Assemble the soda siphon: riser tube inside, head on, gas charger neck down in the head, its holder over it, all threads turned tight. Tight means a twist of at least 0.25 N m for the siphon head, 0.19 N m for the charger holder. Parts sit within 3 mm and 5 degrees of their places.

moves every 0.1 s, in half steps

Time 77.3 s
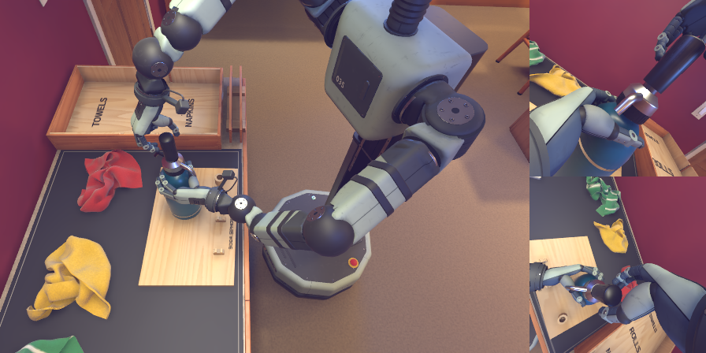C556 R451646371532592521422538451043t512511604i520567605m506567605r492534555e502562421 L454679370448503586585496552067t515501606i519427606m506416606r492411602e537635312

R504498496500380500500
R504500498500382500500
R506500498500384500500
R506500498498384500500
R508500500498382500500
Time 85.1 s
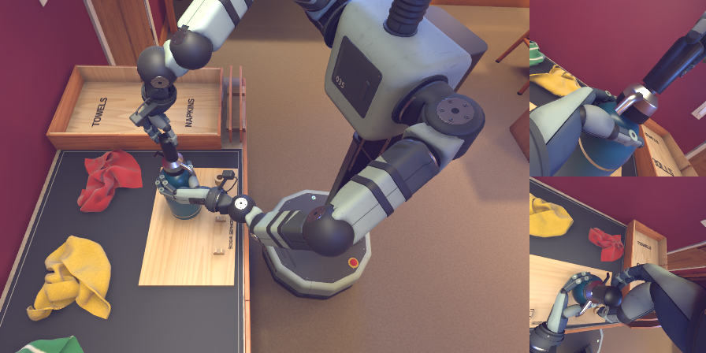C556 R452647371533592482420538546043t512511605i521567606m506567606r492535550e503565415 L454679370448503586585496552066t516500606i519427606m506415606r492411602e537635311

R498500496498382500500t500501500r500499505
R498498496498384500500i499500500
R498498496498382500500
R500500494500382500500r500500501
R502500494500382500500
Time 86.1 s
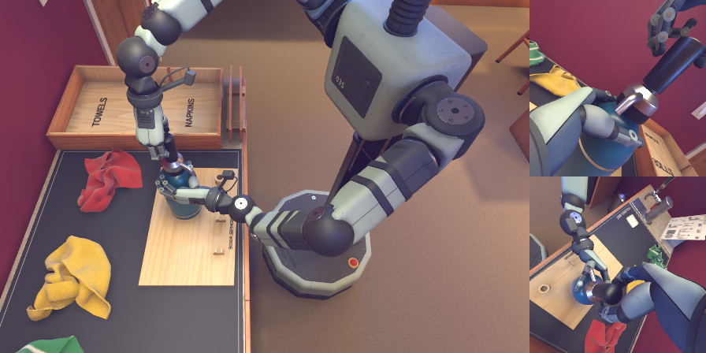C556 R451646370498592538505538408043t512512605i520567606m506567606r492534555e498566420 L454679370448503586585496552066t516500606i519427606m506415606r492411602e537635311

R508500502500382502500
R508500502500382500500
R506500504500382500500
R506500506498384500500
R506500508498382500500
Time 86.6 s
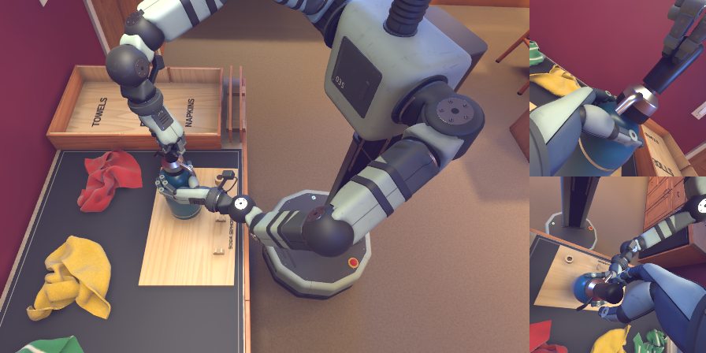C556 R452646369467592520579539453043t512512605i520567606m506567606r492534555e495573416 L454679370448503586585496552066t516500606i519427606m506415606r492411602e537635311

R504502508500384500500e497524480
R502502508500382500500e501522478
R502500508500382500500e505520476
R501500510500382500500e506522474
R500500508500392500500
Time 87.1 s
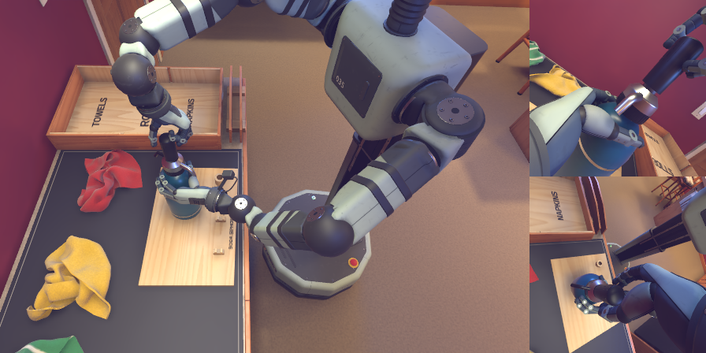C556 R452646370469592477574538555043t512512605i520567606m506567606r492534555e497578410 L454679370448503586585496552066t516500606i519427606m506415606r492411602e537635311

R500500506500430500500
R502500504500472500500
hold
hold
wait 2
R500502502
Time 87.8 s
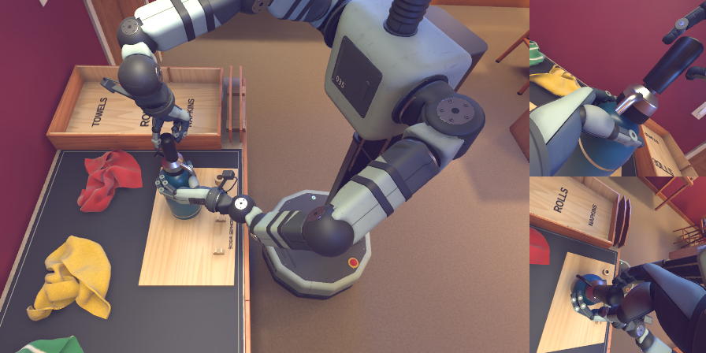C556 R453646370478592469553538576043t512512605i520567606m506567606r492534555e498579407 L454679370448503586585496552066t516500606i519427606m506415606r492411602e537635311

hold
hold
hold
R502502502500502500500t500504500i500496500m500496500
Rt500505500i500495500m500494500
Rt500505500i500495500
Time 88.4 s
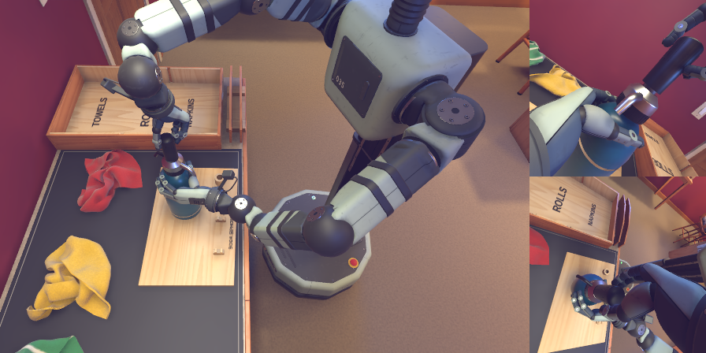C556 R453647370478592469554538575036t512515605i520564606m506563606r492534555e498579407 L454679370448503586585496552066t516500606i519427606m506415606r492411602e537635311

Rt500505500i500494500m500494500
Rt500504500i500496500m500497500
R500498500500508500500t500500499i500498500m500499500
R500500498500550500500t501506499i500496499m499496499
R502502496500592500500t501513497i499492498m499493497r500500498
R502500496500614498500t502517496i499490497m499490496
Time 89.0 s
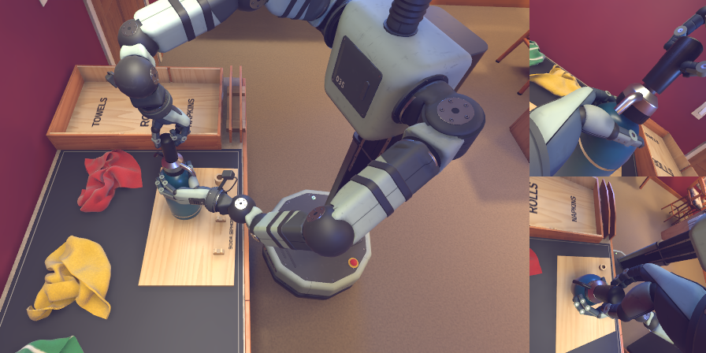C556 R452647370469593479576538553030t512519604i520561606m505561606r492534555e496578410 L454679370448503586585496552066t516500606i519427606m506415606r492411602e537635311

R500500494500620498500r500500497
R498498494500620500500i499490498m500489497
R496498494500618502500r500500498
R496498494500618502500r500500498
R494498496500618502500r500500498
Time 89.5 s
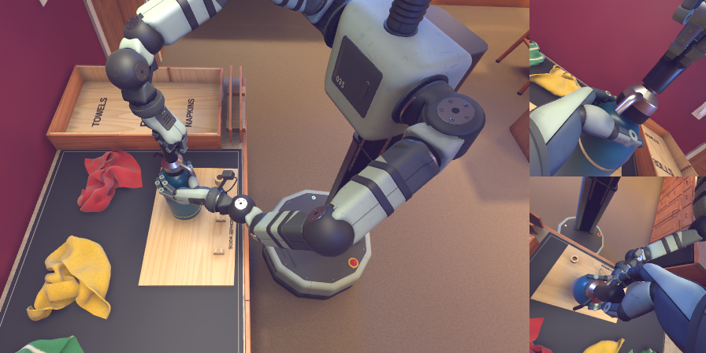C556 R452647369467593517583537459029t513520604i521561605m505561605r492534551e495574416 L454679370448503585585496552066t516500606i519427606m506415606r492411602e537635311

R492500498500620502500
R490498501500618502500t500515497r500500498
R490498503500618502500
R490498503500618502500
R490498505500618502500t500515496m500490497r500501499
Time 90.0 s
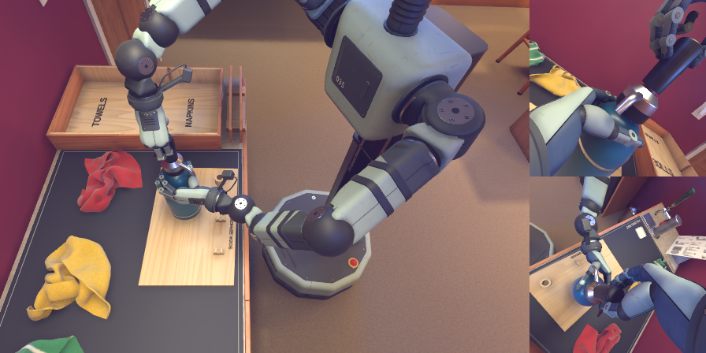C556 R452647370499593538503538407029t513519604i521560605m505560605r492534549e498566421 L453679370448503585585496552066t516500606i519427606m506415606r492411602e537635312

R490500507500618502500
R493500508502620500500
R495498508502620500500t500516496r500501499
R495498510502618500500
R497500510502618500500
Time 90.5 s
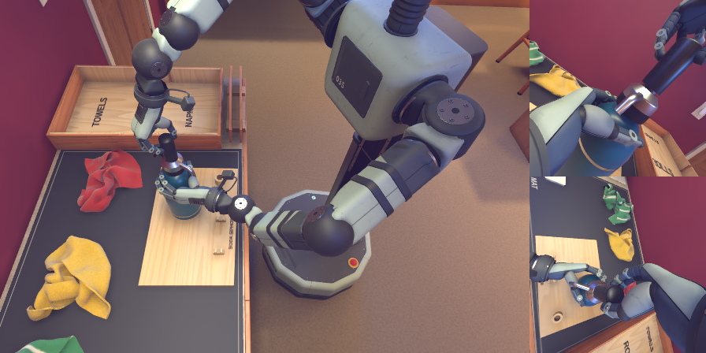C556 R452647370531593522425538445029t513519604i521560605m506560605r492535548e502562421 L454679370448503585585496552066t516500606i519427606m506415606r492411602e537635312

R499500510502618500500t500514496i498492498m500492497r499501499e501512482
R501500510502618500500t501516496i498491498m500491497
R503500510500620500500
R505498510500620498500t501515496i498493498m499492497
R504498508500618498500t501514497i499494499m499493498
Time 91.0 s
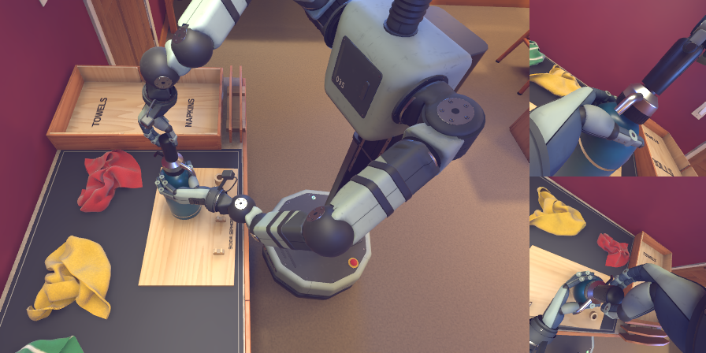C556 R452647370533593483416537540029t512518604i520559605m506560605r491536546e502566416 L454679370448503586585496552066t516500606i519427606m506415606r492411602e537635312

R504500506502618498500t502516496i499493498
R506500504502618498500t502512498i499494499m500494498
R506500504500610500500t503514497m500493498
R504500502500570500500t503515496i499493498m500492497
Rt503517496i499491498m500491497
